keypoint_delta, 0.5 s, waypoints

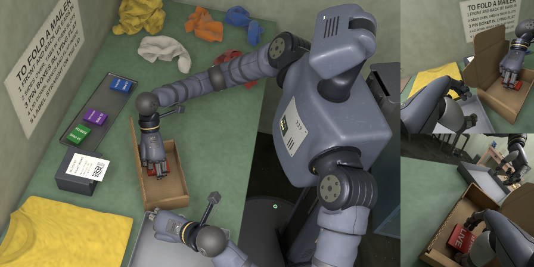R -45 1225 774, 0 100 0, 25 0 -97, 56, tips 15 11 125, 24 82 125, 7 82 125, -10 41 65, -22 40 58. L -3 1126 542, -3 88 48, 97 14 -21, 35, tips 15 -22 124, 24 -72 125, 7 -72 126, -10 -40 66, -21 -40 59. Base. Camera 1246, 6 80 60, 100 -7 0

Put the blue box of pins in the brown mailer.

R501427525500499505500499496t500498500i500503500m500503500r500500500l501500501 L500500500504501499496499501t500500500i499500501m499500501r500500500l500500500 B500500500
